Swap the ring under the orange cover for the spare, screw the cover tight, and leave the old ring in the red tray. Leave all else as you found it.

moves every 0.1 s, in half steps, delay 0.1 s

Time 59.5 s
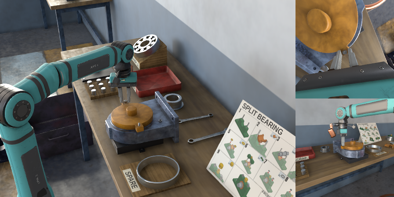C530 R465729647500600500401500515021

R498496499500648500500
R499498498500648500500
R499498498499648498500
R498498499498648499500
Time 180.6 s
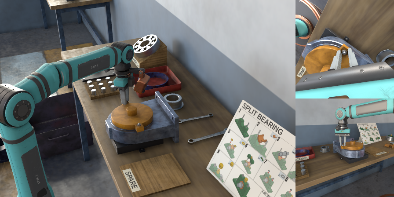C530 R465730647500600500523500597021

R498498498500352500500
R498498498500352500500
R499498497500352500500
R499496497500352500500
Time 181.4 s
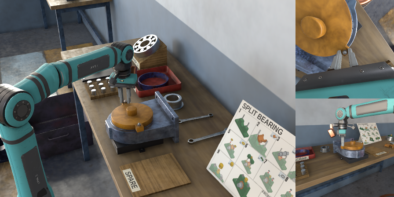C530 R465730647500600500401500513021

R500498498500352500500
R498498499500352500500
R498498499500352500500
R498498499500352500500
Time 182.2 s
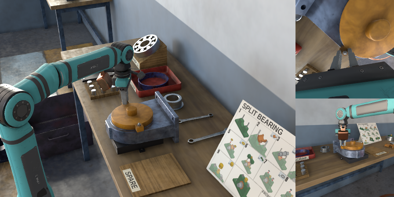C530 R465730647500600500496500400021

hold
hold
R498498499500518500500
R498498499500564500500
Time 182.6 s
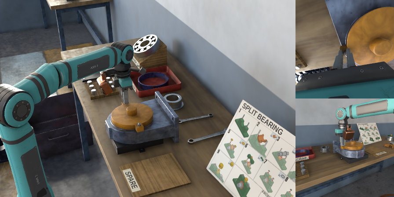C530 R465730647500600500532500405012

R498498499500606500500
R498498500500634500500
R498498500500644500500
R500498500502646500500
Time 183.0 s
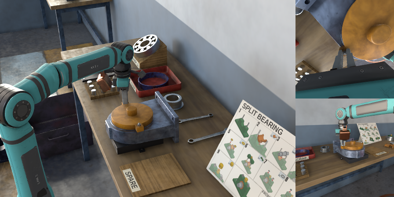C530 R465730647500600500486500401012

R500498500502646499500
R500498500502648499500
R500498500501648499500
R500498500501648498500
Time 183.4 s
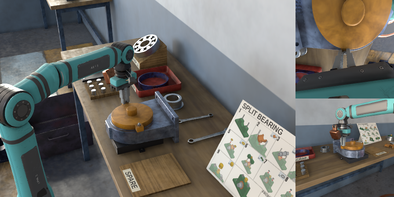C530 R465730647500600500418499442012

R500498500501648498500
R500498500500648498500
R500498500500648498500
R500498502500648498500
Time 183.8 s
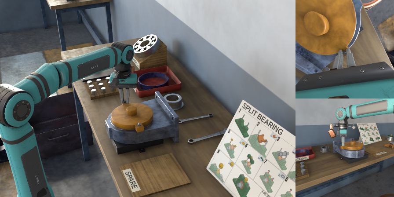C530 R464730647499600500405499531012

R501498502501648497500
R501498502500648497500
R501498501500648497500
R502498501501648498500
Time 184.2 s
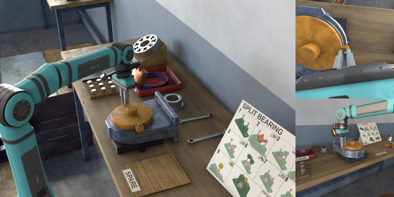C530 R464730647499600500458500591012

R502498501501648498500
R502498500500648498500
R502498500500648498500
R502498499499648498500
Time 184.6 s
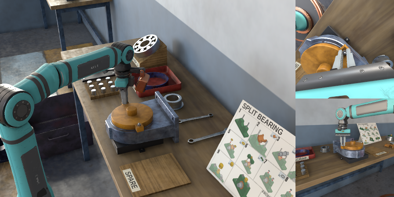C530 R464730647499600500538500592012

R502498499499648498500
R502498499499648498500
R501498498500628500500
R501498498500586500500
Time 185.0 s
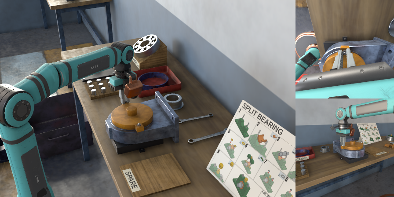C530 R464730647500600500594500535013

hold
hold
hold
hold
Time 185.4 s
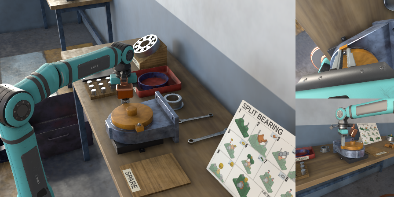C530 R464730647499600500600501509014

R500498498500502498510
hold
hold
hold
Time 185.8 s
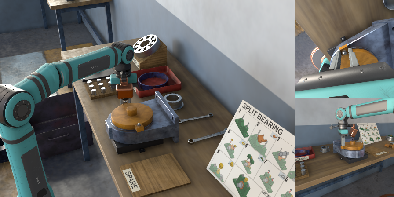C530 R465730647500600500600500508024

R498496498
R500480498
R500458498
R499422490
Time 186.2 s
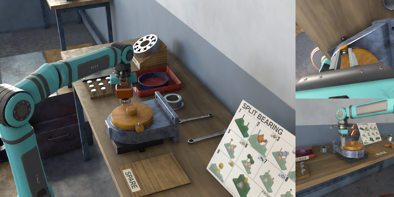C530 R465730647500600500600500508024

R496392478500500500540
R494378455500500500540
R493380435500500500540
R494400429500500500540
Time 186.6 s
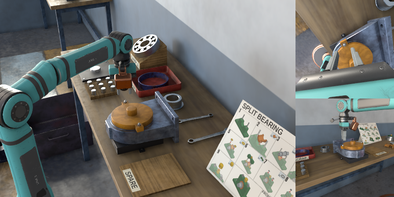C530 R464715645500600500600500508049

R495424439500500500540
R495454461500500500522
R498478480
hold
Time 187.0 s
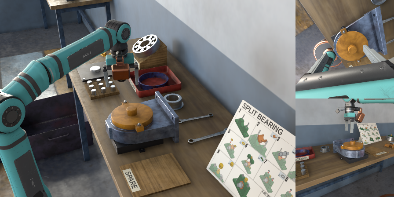C530 R464701635500600500600500508110

hold
hold
hold
hold
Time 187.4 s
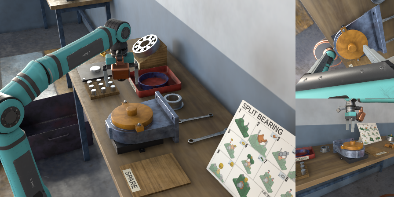C530 R464701634500600500600500508110

hold
hold
hold
hold
